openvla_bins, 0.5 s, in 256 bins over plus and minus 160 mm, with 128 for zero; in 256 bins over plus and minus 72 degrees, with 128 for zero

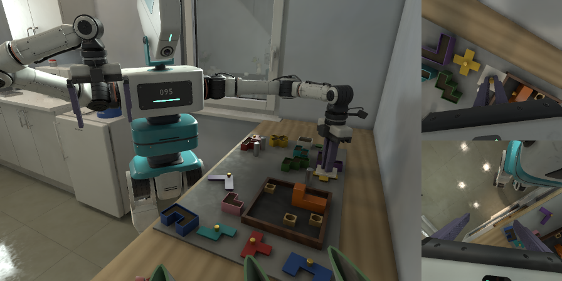R -320 -61 769, 1 92 38, 94 -15 32, 128. L 414 95 897, 2 93 38, 12 37 -92, 13. Base. Camera 537, -1 -92 -38

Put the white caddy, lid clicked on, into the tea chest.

128 128 128 128 128 128 255 136 93 197 128 128 128 0 128 128 128
